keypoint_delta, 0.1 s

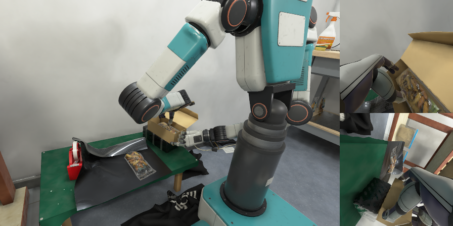R 81 525 810, -65 34 68, -72 0 -69, 58, tips 15 -6 123, 16 101 119, 7 33 70, -8 28 65, -16 31 56. L 3 455 893, -11 98 15, 58 18 -80, 59, tips 15 -11 122, 24 -84 124, 6 -84 123, -9 -31 78, -18 -32 70. Camera 622, 3 42 91, 100 -6 0

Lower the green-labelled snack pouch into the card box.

R500500500489500490511500511t501514502i500491502m500500500r500500498l501500501 L501526501507499491501503499t500500500i500500500m500500500r500500500l500500500
